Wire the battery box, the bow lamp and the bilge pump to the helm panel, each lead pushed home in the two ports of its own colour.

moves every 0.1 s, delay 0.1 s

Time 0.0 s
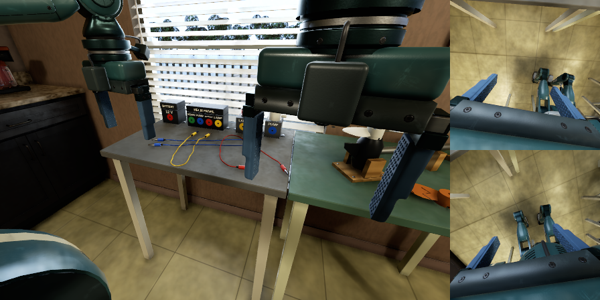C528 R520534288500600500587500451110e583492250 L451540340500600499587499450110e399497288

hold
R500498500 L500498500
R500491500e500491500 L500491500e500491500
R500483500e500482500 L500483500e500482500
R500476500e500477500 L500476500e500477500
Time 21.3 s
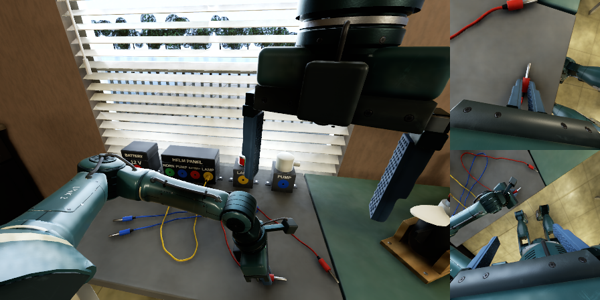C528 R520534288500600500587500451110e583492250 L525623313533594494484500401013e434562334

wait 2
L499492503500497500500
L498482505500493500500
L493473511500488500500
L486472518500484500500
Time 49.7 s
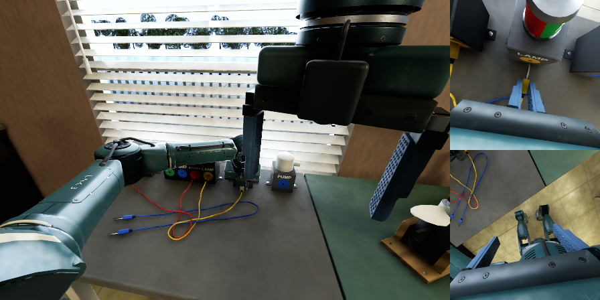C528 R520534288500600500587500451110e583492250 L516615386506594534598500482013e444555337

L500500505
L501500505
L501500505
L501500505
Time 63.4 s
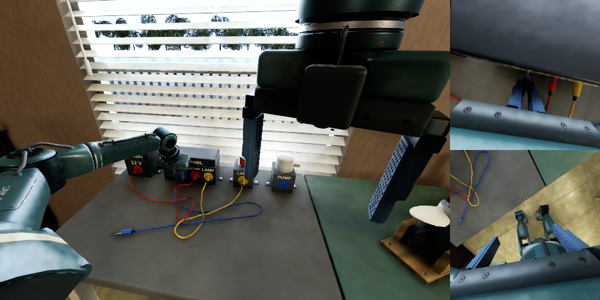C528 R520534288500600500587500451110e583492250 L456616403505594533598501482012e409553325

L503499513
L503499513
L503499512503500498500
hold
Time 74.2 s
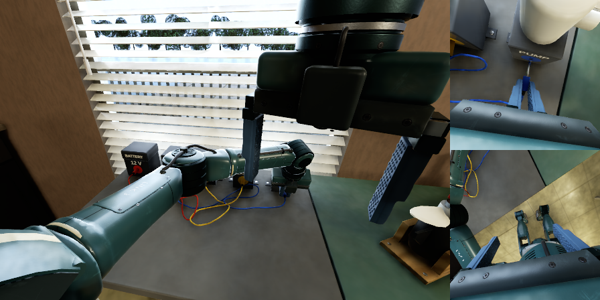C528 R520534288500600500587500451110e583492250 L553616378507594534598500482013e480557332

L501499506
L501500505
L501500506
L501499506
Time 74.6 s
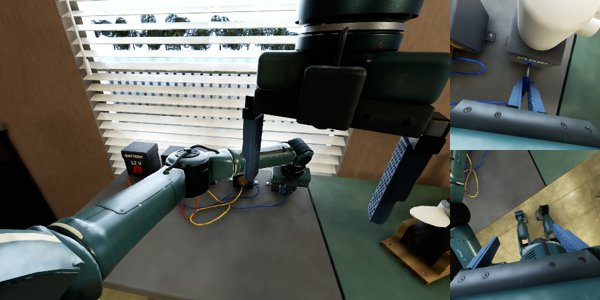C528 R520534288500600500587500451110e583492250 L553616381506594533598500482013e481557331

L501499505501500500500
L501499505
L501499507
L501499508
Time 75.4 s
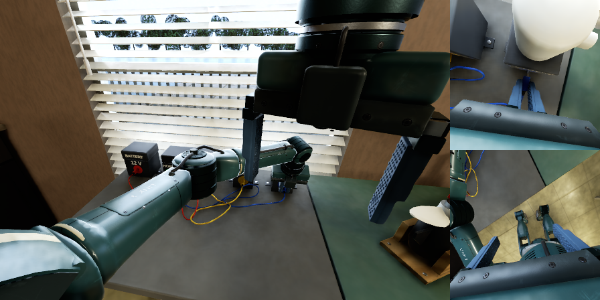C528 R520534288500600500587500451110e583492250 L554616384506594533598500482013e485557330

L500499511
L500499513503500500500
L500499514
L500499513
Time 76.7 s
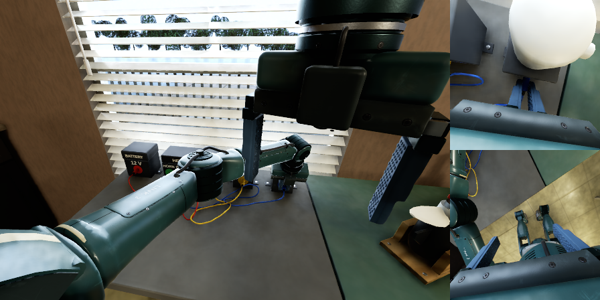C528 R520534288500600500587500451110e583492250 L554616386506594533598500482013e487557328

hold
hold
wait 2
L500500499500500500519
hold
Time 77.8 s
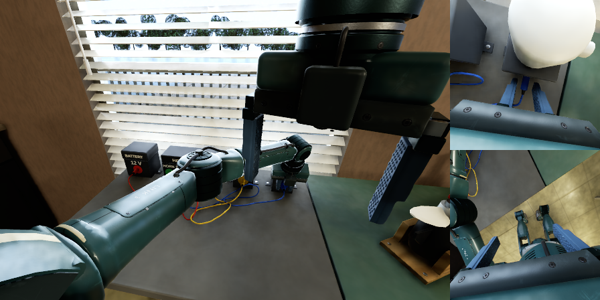C528 R520534288500600500587500451110e583492250 L554616386506594533598500482032e487557328

hold
L500496499
L499490496
L498481492
L497473485e485485510
L497469477
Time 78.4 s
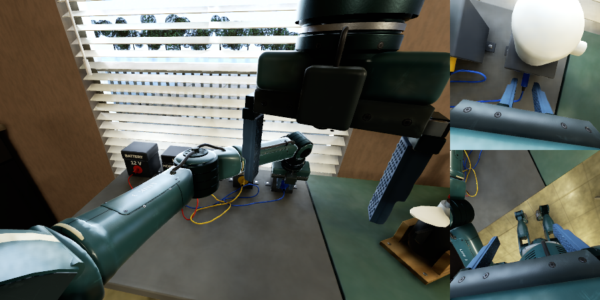C528 R520534288500600500587500451110e583492250 L554612385506594533598500482032e485556330

L495471467
L494474463
L493476462
L494481467
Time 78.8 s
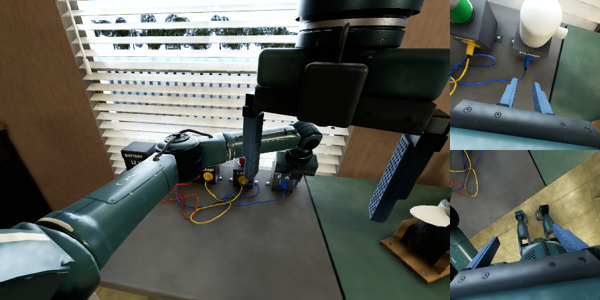C528 R520534288500600500587500451110e583492250 L552598371506594534598500481032e474549335

L496487476
L498492486
hold
hold
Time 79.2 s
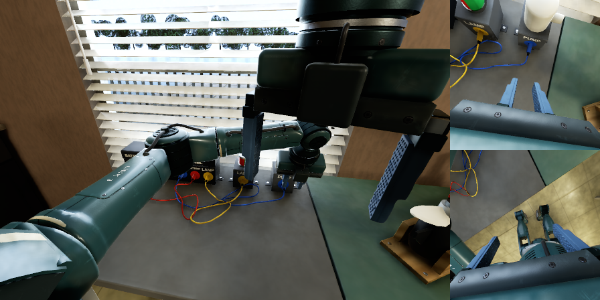C528 R520534288500600500587500451110e583492250 L550593362506594534598500481032e472547335

hold
hold
hold
hold
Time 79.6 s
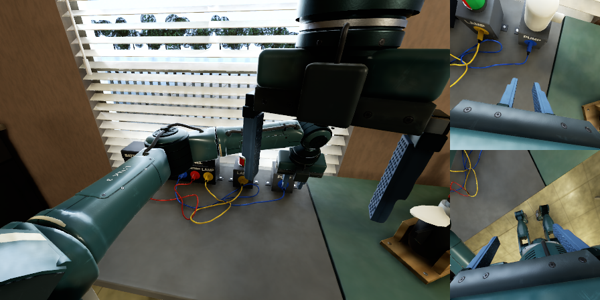C528 R520534288500600500587500451110e583492250 L550593362506594533598500482032e472547335

hold
hold
hold
hold
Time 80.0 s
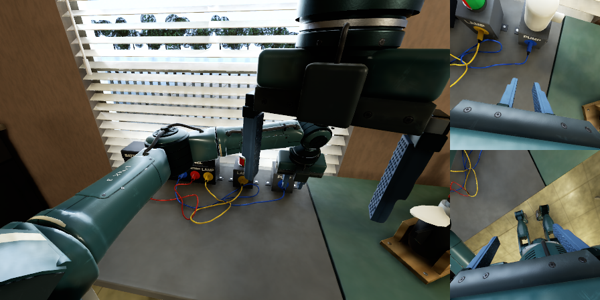C528 R520534288500600500587500451110e583492250 L550593362506594533598500482032e472547335

hold
hold
hold
hold
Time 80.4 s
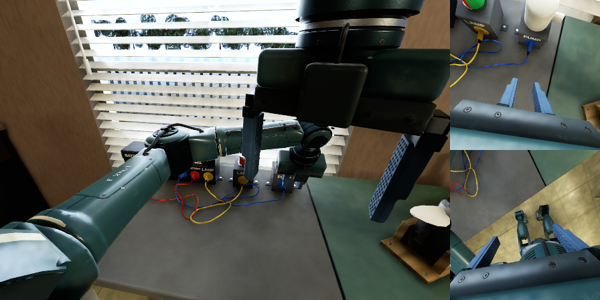C528 R520534288500600500587500451110e583492250 L550593362506594533598500482032e472547335

done
